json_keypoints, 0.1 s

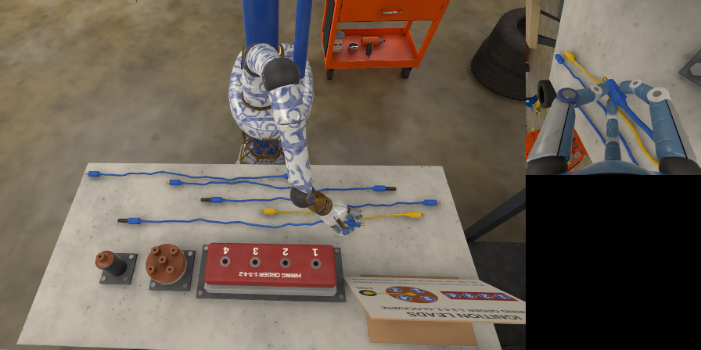R 557 317 57, 2 70 -71, -2 -71 -70, 19, tips 0 -16 145, 18 8 146, -16 7 146. Base. Camera 965 66 1014, -52 -5 -85, -3 100 -3
{"arm": {"points": [554.8, 232.4, 142.4, 557.1, 330.7, 70.9, 556.4, 302.8, 43.3], "thumb": [0.0, -16.3, 145.4], "index": [17.6, 8.5, 146.2], "middle": [-15.6, 7.1, 145.5]}, "base": [0.0, 0.0, 0.000]}

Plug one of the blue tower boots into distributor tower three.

{"arm": {"points": [555.1, 232.8, 142.3, 557.0, 326.0, 65.7, 556.5, 308.4, 48.3], "thumb": [0.0, -12.4, 143.9], "index": [7.6, 3.5, 142.1], "middle": [-6.6, 4.3, 141.5]}, "base": [0.2, -0.2, 0.000]}
